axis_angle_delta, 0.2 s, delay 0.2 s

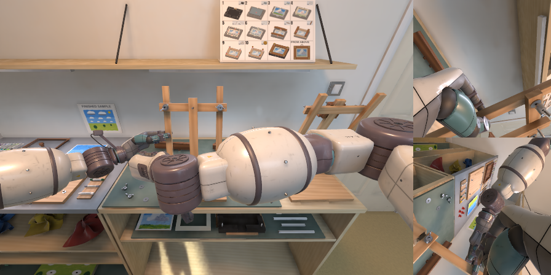R 643 147 1126, 95 -8 -31, 5 99 -10, 0, tips 30 54 100, 26 59 153, 8 54 93. L 792 159 1121, 6 -98 20, -96 0 27, 1, tips 22 -44 153, 24 -74 155, 9 -56 79. Base. Head 0 30. Camera 217 1 1443, 87 0 -50, 0 -100 0

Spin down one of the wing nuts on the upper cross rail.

right position: 1.9 0.1 9.5; rotation: 0.78 -0.13 0.61 5.9; thumb: 0.0 0.1 -0.1; index: -0.1 0.1 0.0; middle: 0.0 -0.1 0.0
left position: 0.0 0.0 0.0; rotation: 0.42 -0.88 0.22 0.1; gripper: 0.0; thumb: 0.3 -2.3 -0.8; index: 0.3 2.2 -0.8; middle: 0.0 0.0 0.0
base: 0.0 0.0 0.0
